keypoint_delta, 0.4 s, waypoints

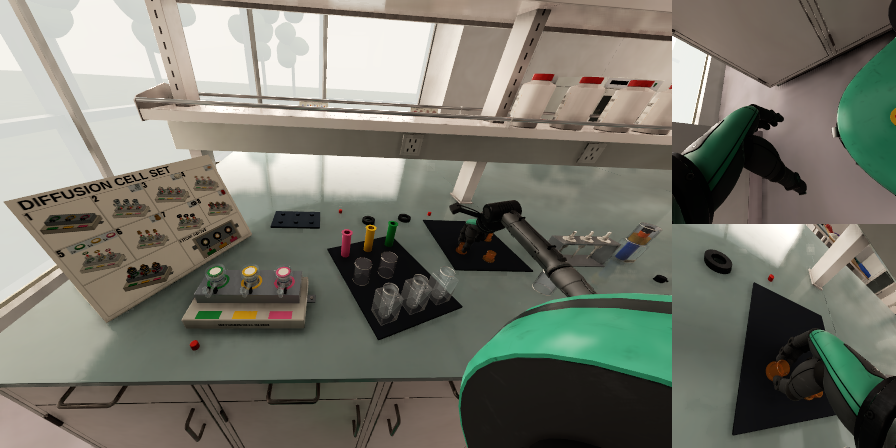R 463 457 602, 0 100 0, 38 0 93, 19, tips 15 31 124, 24 66 125, 6 63 125, -10 40 62, -21 39 56. L -312 925 -182, -7 98 -20, 47 -14 -87, 96, tips 15 12 123, 21 -106 124, 4 -106 125, -13 -107 122, -28 -104 102. Base. Head -32 28. Camera 1344, 3 54 84, 100 -5 0

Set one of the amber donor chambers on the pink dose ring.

R452471481508501513491501488t501510497i499494499m500496499r500500496l500500497 L500500500 B500500500
